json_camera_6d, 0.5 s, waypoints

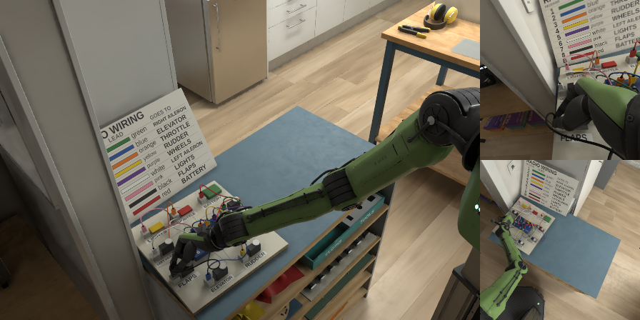R -177 289 1199, -53 84 9, -48 -38 79, 0, tips 15 35 126, 16 53 126, 7 45 63, -10 43 56. Base. Camera 1941, -4 -75 -66
{"arm": {"position": [-0.177, 0.289, 1.199], "rotation": [-0.699, -0.379, -0.607, -0.478, -0.383, 0.790], "gripper": 0.000, "thumb": [0.015, 0.035, 0.126], "index": [0.016, 0.053, 0.126], "middle": [0.007, 0.045, 0.063], "ring": [-0.010, 0.043, 0.056]}, "base": [0.000, 0.000, 0.000]}

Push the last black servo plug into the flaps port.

{"arm": {"position": [-0.177, 0.294, 1.201], "rotation": [-0.677, -0.355, -0.644, -0.517, -0.393, 0.760], "gripper": 0.000, "thumb": [0.018, 0.049, 0.122], "index": [0.019, 0.040, 0.121], "middle": [0.007, 0.045, 0.064], "ring": [-0.010, 0.043, 0.056]}, "base": [0.000, 0.000, 0.000]}
